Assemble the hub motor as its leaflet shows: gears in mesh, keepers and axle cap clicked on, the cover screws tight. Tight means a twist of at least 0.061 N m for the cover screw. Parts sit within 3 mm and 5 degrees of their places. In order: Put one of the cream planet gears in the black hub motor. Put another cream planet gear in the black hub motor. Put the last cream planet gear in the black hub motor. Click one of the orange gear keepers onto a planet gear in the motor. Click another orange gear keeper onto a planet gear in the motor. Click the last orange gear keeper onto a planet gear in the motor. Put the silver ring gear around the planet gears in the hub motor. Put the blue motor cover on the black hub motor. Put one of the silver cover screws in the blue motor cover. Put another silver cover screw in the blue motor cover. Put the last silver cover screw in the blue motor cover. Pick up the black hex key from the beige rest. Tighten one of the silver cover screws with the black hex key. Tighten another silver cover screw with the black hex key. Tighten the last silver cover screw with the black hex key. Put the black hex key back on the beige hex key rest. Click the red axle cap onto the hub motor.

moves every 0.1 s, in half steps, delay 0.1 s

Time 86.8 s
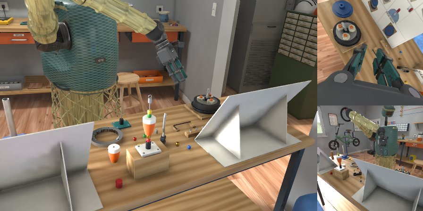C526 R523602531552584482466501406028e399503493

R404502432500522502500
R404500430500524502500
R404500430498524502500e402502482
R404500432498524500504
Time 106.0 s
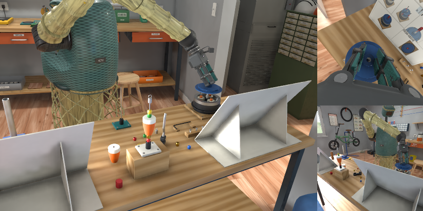C526 R565612555553580472454500411031e443508520

R500518500
R498518500
R498516500
R500516500
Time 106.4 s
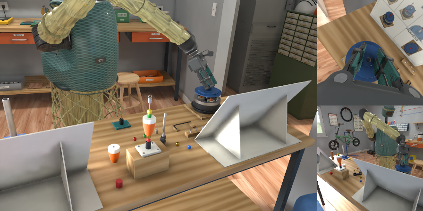C526 R565616555554580472455500411031e445510519

R500512500
R500506500
hold
hold
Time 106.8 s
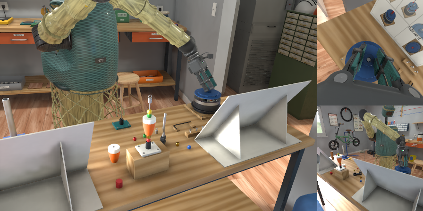C526 R565619555554580472455500411031e446511519

R500508500
R500518502
R500520502
R498518500
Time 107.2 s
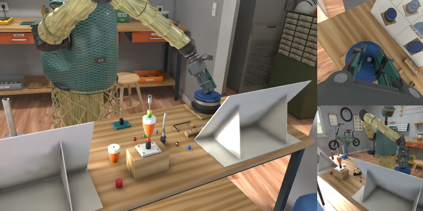C526 R566621555554580472455499411031e446512519

R498512500
R500508500
hold
hold
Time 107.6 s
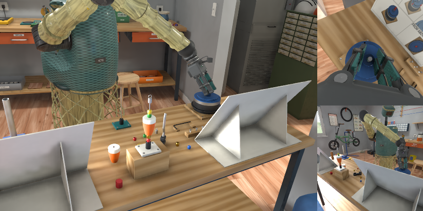C526 R565624555553580472455499411031e448514519

R500502500502500500515
R500502500502500500510
R500500500
hold
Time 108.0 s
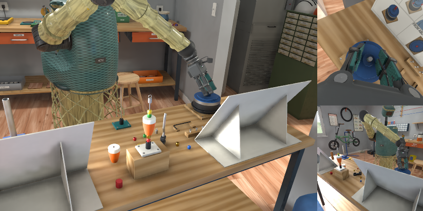C526 R566624555553580473455499411041e448514519

hold
hold
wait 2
R500484500
R500470500
